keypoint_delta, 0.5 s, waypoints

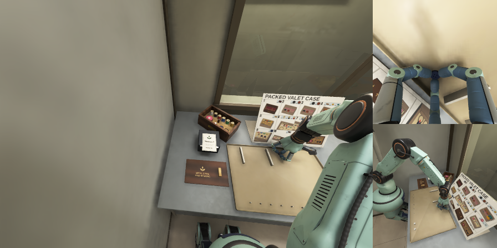R 545 661 350, -1 100 0, -92 -1 -38, 16, tips 0 -16 133, 15 8 133, -14 8 134. Base. Camera 665, 0 75 66, 100 0 0

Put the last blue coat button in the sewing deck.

R500474500486501494515501506t500502498i496498497m504498497
